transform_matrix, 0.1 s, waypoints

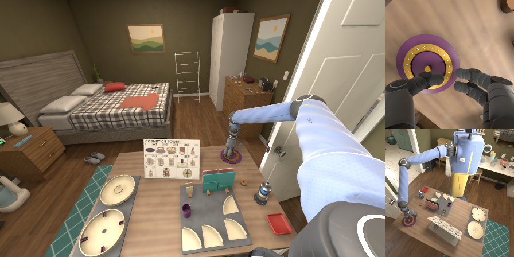R 750 -691 68, -3 5 -100, -48 87 6, 20, tips 0 -23 159, 15 19 160, -15 19 160. Head -26 34. Camera 128 -73 912, 75 -35 -57, -43 -90 -2
matrix: -0.875 -0.482 -0.030 0.750 -0.483 0.874 0.048 -0.691 0.003 0.057 -0.998 0.068; gripper: 0.020; thumb: 0.000 -0.023 0.159; index: 0.015 0.019 0.160; middle: -0.015 0.019 0.160
head: -0.446 0.596

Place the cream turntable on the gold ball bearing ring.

matrix: -0.875 -0.483 -0.036 0.749 -0.484 0.874 0.048 -0.690 0.008 0.060 -0.998 0.079; gripper: 0.019; thumb: 0.000 -0.022 0.159
head: -0.429 0.602
